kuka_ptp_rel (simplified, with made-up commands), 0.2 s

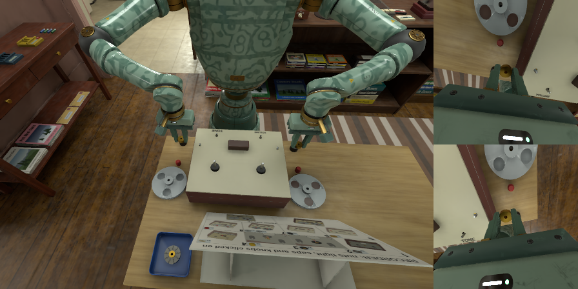R joints 81 43 -91 107 104 -98 95, 450 -190 121, 1 0 -100, 0 -100 0, 23. L joints 76 48 -86 109 103 -100 93, 448 218 121, 2 0 -100, 1 -100 0, 24. Torso joints 329. Base. Camera 877 -11 671, -59 -7 -80, -9 100 -3

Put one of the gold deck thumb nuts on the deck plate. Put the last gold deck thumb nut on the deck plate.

R: PTP_REL {A1 3.20, A2 -5.01, A3 -0.29, A4 -1.02, A5 3.64, A6 -2.51, A7 4.72}
R: GRIP(9.7)
L: PTP_REL {A1 3.50, A2 -4.89, A3 -0.71, A4 -0.41, A5 3.62, A6 -3.03, A7 5.60}
L: GRIP(9.6)
